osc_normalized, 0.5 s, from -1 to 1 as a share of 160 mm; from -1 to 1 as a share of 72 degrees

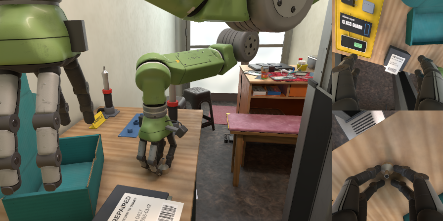R 349 119 15, 0 0 -100, 38 93 0, 23, tips 19 -20 147, 18 19 146, -18 14 145, -18 -14 145. L 384 412 246, 0 1 -100, 31 -95 0, 126, tips 18 74 147, 18 -74 147, -18 -74 147, -18 74 147. Base. Camera 197 620 374, 23 -91 -36, -97 -23 -3

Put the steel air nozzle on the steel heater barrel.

[0.000, 0.000, 0.000, 0.000, 0.000, 0.000, 0.91, 0.000, 0.092, -0.047, 0.000, -0.115, -0.068, 0.000, -0.100, -0.061, 0.000, 0.100, -0.061, 0.000, 0.000, 0.000, 0.000, 0.000, 0.000, -1.00, 0.000, 0.000, 0.000, 0.000, 0.000, 0.000, 0.000, 0.000, 0.000, 0.000, 0.000, 0.000, 0.000, 0.000, 0.000]
